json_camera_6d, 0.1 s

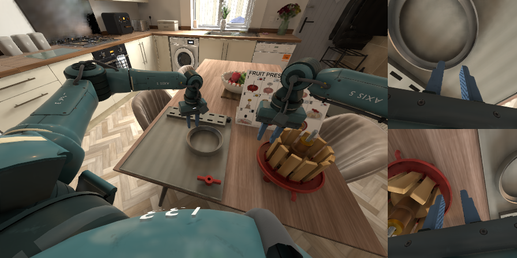R 243 29 435, 1 73 68, -94 -23 26, 28. L -5 -22 608, 0 73 68, -96 20 -22, 27. Base. Head 26 43. Camera 507, 0 -73 -68
{"right": {"position": [0.243, 0.029, 0.435], "rotation": [-0.346, 0.639, -0.687, -0.938, -0.231, 0.259], "gripper": 0.028}, "left": {"position": [-0.005, -0.022, 0.608], "rotation": [0.294, 0.653, -0.698, -0.956, 0.200, -0.216], "gripper": 0.027}, "base": [0.000, 0.000, 0.000], "head": [0.449, 0.751]}

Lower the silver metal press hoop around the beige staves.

{"right": {"position": [0.208, 0.023, 0.477], "rotation": [-0.329, 0.649, -0.686, -0.944, -0.222, 0.243], "gripper": 0.028}, "left": {"position": [-0.012, -0.015, 0.614], "rotation": [0.132, 0.677, -0.724, -0.991, 0.090, -0.098], "gripper": 0.027}, "base": [0.000, 0.000, 0.000], "head": [0.447, 0.750]}
